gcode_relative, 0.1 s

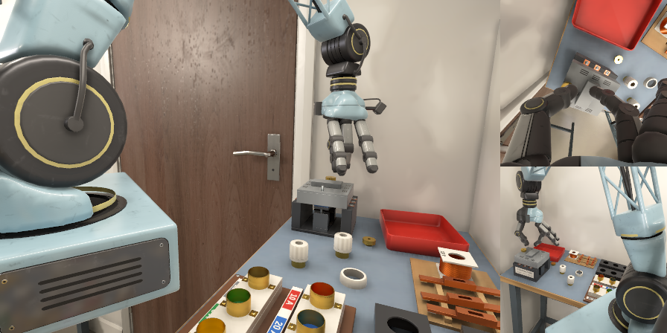R 632 49 156, -1 -2 -100, -57 -82 3, 20, tips 0 -23 176, 30 125 157, 0 21 178, -30 125 157. Camera 88 -397 264, 53 83 -17, 84 -54 0

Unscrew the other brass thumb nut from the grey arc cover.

G91 G1 X2.7 Y6.2 Z0.1 A-0.1 B-0.1 C-7.7 S20.8
